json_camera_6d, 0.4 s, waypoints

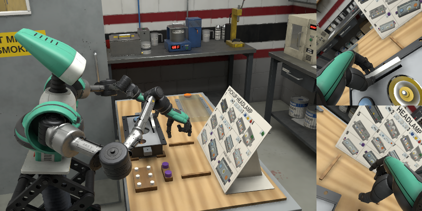R 91 122 1313, 4 91 41, 99 -8 9, 46, tips 15 5 125, 15 89 126, 6 44 75, -10 40 66, -21 39 60. L -32 59 1533, 14 90 41, -98 18 -8, 9, tips 15 -34 124, 24 -58 125, 6 -58 125, -10 -43 56, -22 -42 51. Base. Camera 773, -3 -92 -40
{"right": {"position": [0.091, 0.122, 1.313], "rotation": [-0.114, -0.401, 0.909, 0.993, -0.081, 0.089], "gripper": 0.046, "thumb": [0.015, 0.005, 0.125], "index": [0.015, 0.089, 0.126], "middle": [0.006, 0.044, 0.075], "ring": [-0.010, 0.040, 0.066], "little": [-0.021, 0.039, 0.060]}, "left": {"position": [-0.032, 0.059, 1.533], "rotation": [0.147, 0.386, -0.911, -0.980, 0.184, -0.080], "gripper": 0.009, "thumb": [0.015, -0.034, 0.124], "index": [0.024, -0.058, 0.125], "middle": [0.006, -0.058, 0.125], "ring": [-0.010, -0.043, 0.056], "little": [-0.022, -0.042, 0.051]}, "base": [0.000, 0.000, 0.000]}

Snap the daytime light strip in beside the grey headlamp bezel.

{"right": {"position": [0.091, 0.122, 1.314], "rotation": [-0.114, -0.400, 0.909, 0.993, -0.081, 0.089], "gripper": 0.046, "thumb": [0.015, 0.005, 0.125], "index": [0.015, 0.089, 0.126], "middle": [0.006, 0.044, 0.075], "ring": [-0.010, 0.040, 0.067], "little": [-0.021, 0.039, 0.059]}, "left": {"position": [-0.038, 0.068, 1.537], "rotation": [0.174, 0.392, -0.903, -0.977, 0.186, -0.107], "gripper": 0.000, "thumb": [0.017, -0.052, 0.117], "index": [0.021, -0.048, 0.121], "middle": [0.005, -0.050, 0.121], "ring": [-0.010, -0.044, 0.055], "little": [-0.021, -0.042, 0.051]}, "base": [0.000, 0.000, 0.000]}
